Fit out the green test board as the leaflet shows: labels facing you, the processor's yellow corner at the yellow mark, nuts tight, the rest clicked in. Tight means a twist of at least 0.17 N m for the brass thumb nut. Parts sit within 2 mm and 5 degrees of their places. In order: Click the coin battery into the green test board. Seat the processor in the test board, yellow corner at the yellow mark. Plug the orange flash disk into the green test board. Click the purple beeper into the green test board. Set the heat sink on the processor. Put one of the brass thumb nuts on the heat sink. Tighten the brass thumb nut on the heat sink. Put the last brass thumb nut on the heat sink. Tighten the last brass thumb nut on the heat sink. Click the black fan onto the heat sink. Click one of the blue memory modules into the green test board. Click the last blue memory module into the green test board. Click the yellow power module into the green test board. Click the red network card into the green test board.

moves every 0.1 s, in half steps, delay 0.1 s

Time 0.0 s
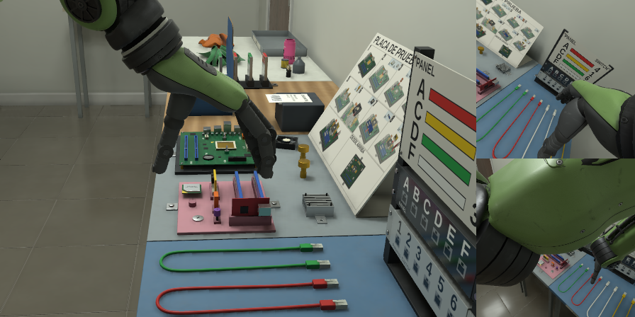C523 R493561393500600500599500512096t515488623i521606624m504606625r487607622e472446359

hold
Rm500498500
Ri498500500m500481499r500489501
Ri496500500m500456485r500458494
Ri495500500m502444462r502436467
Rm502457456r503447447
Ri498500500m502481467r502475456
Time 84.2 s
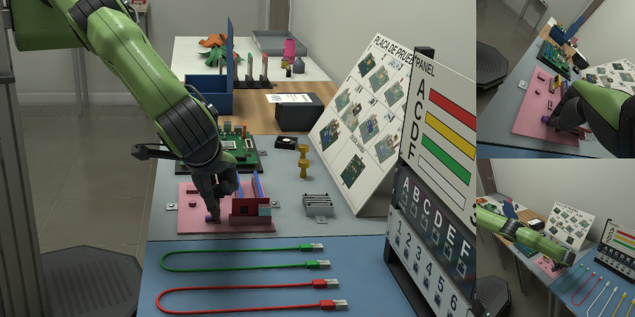C523 R491611457515599501521496598000t515540625i517551625m506544574r490540566e442535481

Ri500497499m501500497r500500497
Rt501504499i500499500m500500499r500501499
Rt500504499m500500501r500500501
Rt500506498i500498499m500500501r500500501
Ri501496498m500500499r500500499
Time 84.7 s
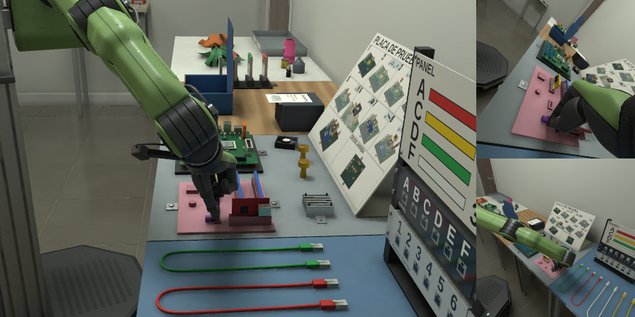C523 R492611457515599501521496598000t515539624i517551626m506543572r490540564e442535481

R500494500t501506498m500500497r500501498
R500482500i501496499r500501498e500484500
R500468500m500500498r500501498e500468500
R498456502t501504499r500500499e500456500
R496448503r500500499e500454500
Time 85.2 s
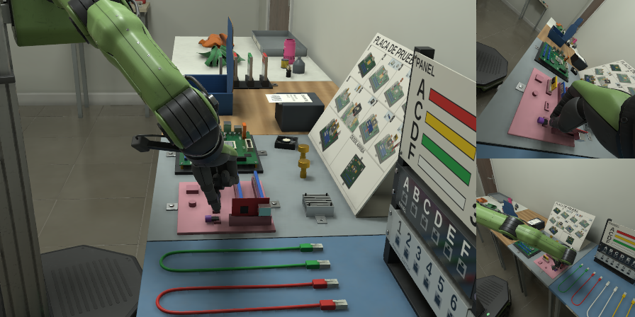C523 R492605457515599501521496598000t515540624i517552626m506544569r490541561e442530481

R498442502e502452502
R500444502e502452502
R500450502e500454500
R498452502e500454500
R496454503e500454500
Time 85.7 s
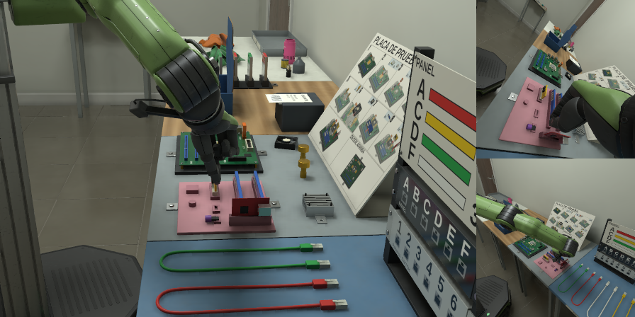C523 R492591456515599502520495598000t515540624i517551626m506544569r490541561e442517482

R498452502e500454500
R498450502e500454500
R498450502e500454500
R498450502e500454500
R498452502i500497499e500454500
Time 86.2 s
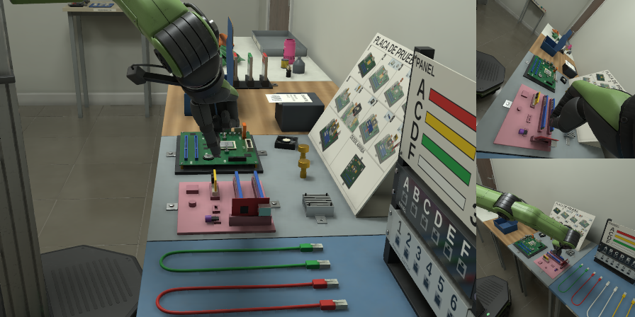C523 R492579457515599502520495598000t515540624i517551626m506544569r490541561e442505481

R498454502t500504499e500454500
R498460502i501497499e498454500
R498472502t500503498e498464498
R498486502
R500496500
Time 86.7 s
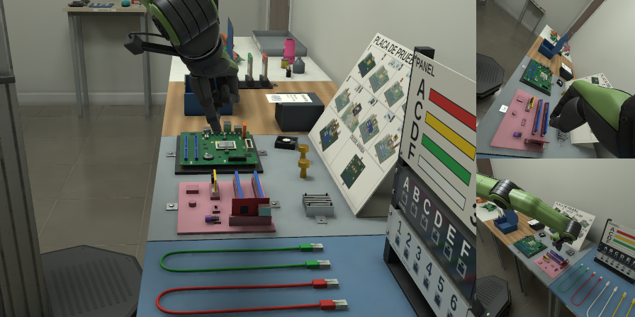C523 R491570457515599501521496598000t514540624i518551626m506544569r490541561e441495481

hold
hold
hold
hold
B500500493
B500500479
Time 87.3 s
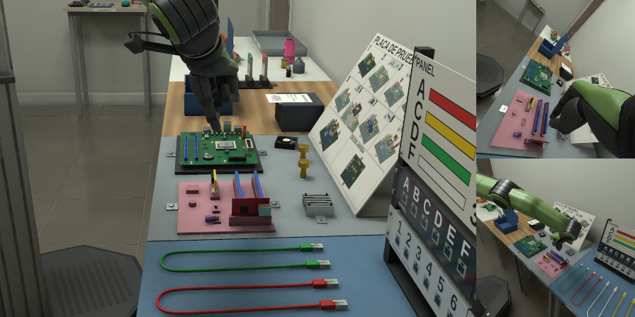C523 R491570456515599501521496598000t514540623i518551626m506544569r490541561e441495481

R498500498 B500500460
Rt501504499 B500500444
R494500497 B500500434
B500500429
R498498500 B500500429
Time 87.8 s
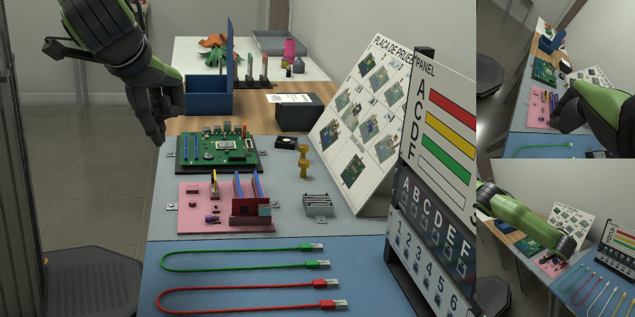C523 R463571435515599498539496592000t515540623i518551626m506544569r490541561e419495469

B500500435
B500500447
B500500462
R504498501 B500500479
hold
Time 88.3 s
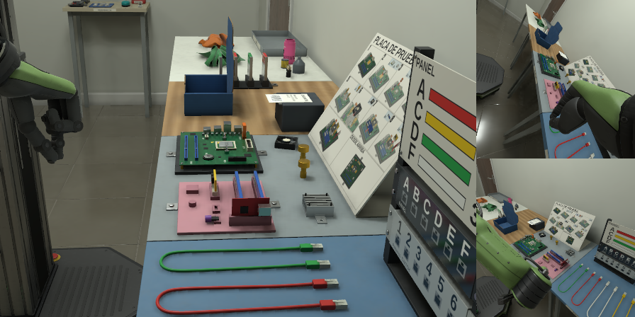C523 R435570421515599496555495584000t515540623i518551626m506544569r490541561e398495462

R506500503
hold
hold
hold
R504512499500510500500t500503499
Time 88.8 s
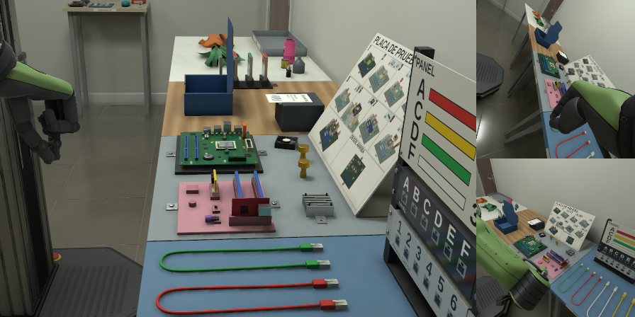C523 R436570421515599496554496584000t515540623i518551626m506544569r490541561e398495462

R510526497500520500500t500499500i500502500m500500501r500500501
R514538498500530498500t500492501i499510501m500500504r500499504
R516544498502534498500t500488500i498515500m500500505r500499505
R518546500504538497500t500489500
R520546499504538497500t500494500i498507500m500500502r500500502
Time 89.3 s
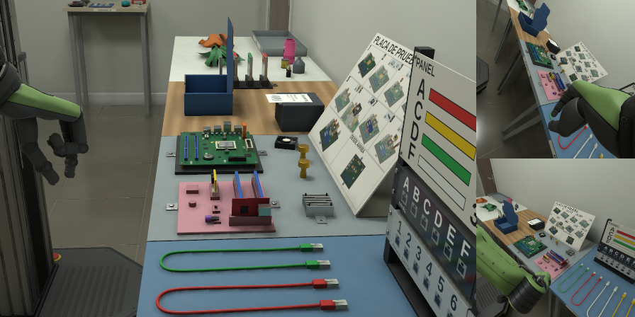C523 R440580421514599493574494567009t515530624i516564626m506544573r490540565e394498463

R522544501504538497500m500500501
R524542501506538497500
R525540503506538497500t500501500
R525540505505538495500
R527536508507538495500
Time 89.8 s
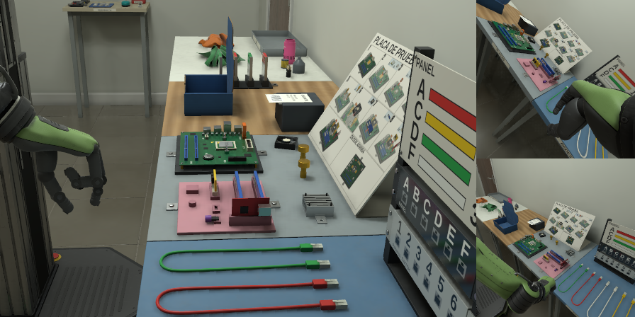C523 R446591421514599493592490539011t515528624i515566626m506543574r490540566e390504463

R528534510509538495500
R528534510509538495500
R528532510509536495500
R528530514511536494500
R530528516511536494500
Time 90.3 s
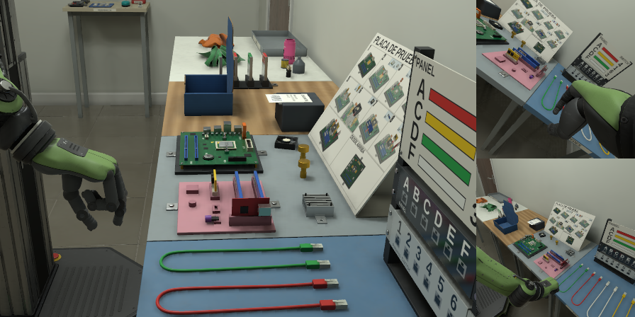C523 R453599424517599497598483505011t515529624i515566626m506543574r490540566e386510465

R530526516511536494500
R532524516511536492500
R533522518513536492500
R531522520513536492500
R531518522513534492500
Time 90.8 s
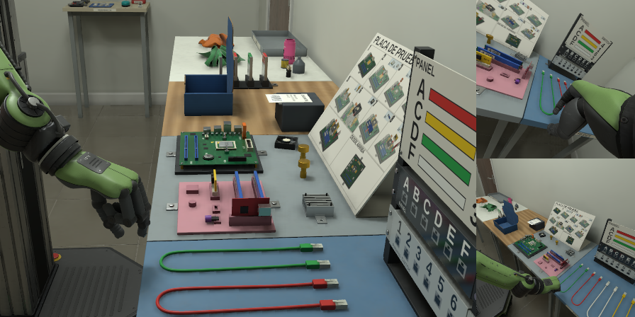C523 R461605429522597502593479471011t515529624i515566626m506543574r490540566e384517467

R531516522515534492500
R531514524515534492500
R531512524515534492500
R531510524515534492500
R532508526515534492500
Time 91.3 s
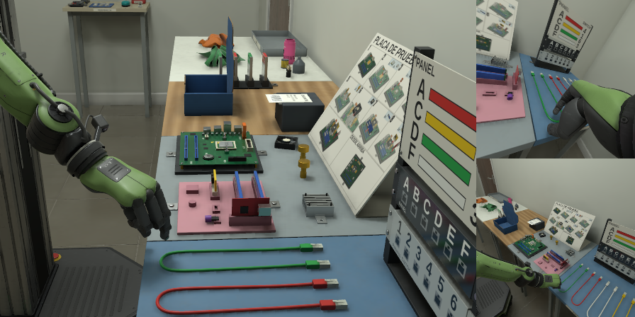C523 R469609435531595506578479442011t515529624i515566626m506543574r490540566e384524470

R532506528517534490500
R532504528517534490500
R530502530517534492500
R528500531517534492500
R528498531517532490500
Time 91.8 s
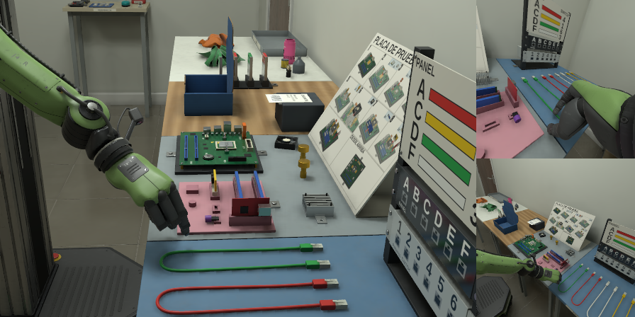C523 R477610443541591509555483418011t515529624i515566626m506543574r490540566e384531474

R529496533517532490500
R527494535517532490500
R525492535517534492500
R525490535517534490500
R523488535517532490500
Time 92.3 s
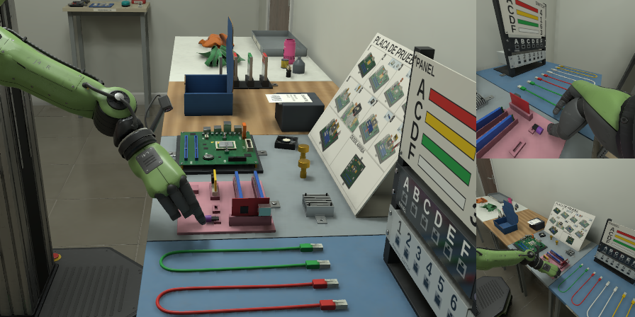C523 R485608451552585509527493404011t515529624i515566626m506543574r490540566e386538479

R518490530515526492500
R513490522511520494500
R506494513
R503498504502504500500
hold
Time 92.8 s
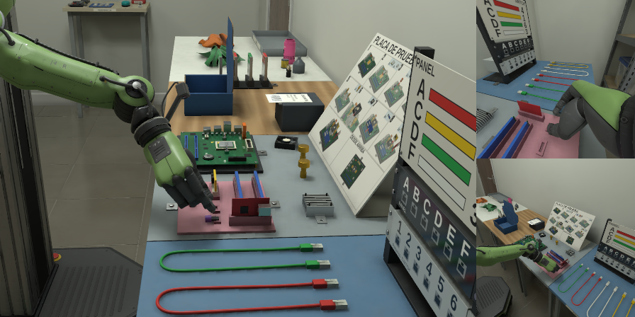C523 R488606456557582507512500401011t515529624i515566626m506543574r490540566e388541482

hold
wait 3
R496500503
R494500503
hold
hold
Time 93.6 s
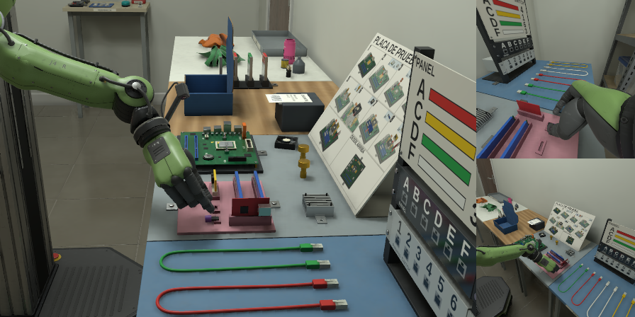C523 R487606456557582507512500401011t515529624i515566626m506543574r490540566e388541481

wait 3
R500502500
R500504500
R500506500e500506498
R500506500e497506496
R498506500e497508496
